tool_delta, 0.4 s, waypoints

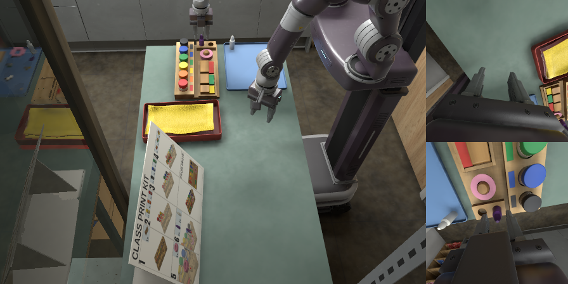R -51 1042 1319, -1 100 0, -100 -1 -2, 39. L 161 950 799, 1 100 0, -84 1 55, 50. Base. Camera 1120, 0 81 58, 100 0 0

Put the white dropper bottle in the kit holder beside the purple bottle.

R500485470500501525499 L500500499 B500500500
